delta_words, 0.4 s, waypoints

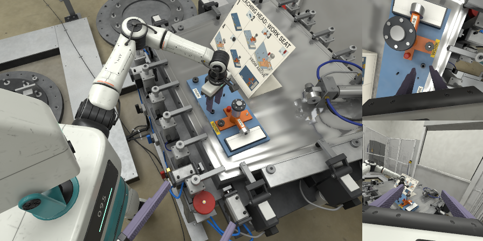R 14 457 88, 57 7 82, 82 -13 -56, 128. L 119 856 597, 1 100 0, -67 1 -74, 46. Base. Camera 939, -2 86 52, 100 3 0

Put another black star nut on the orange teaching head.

R right 0 tipaway 0 L left 33 up 2 away 86 ccw 41
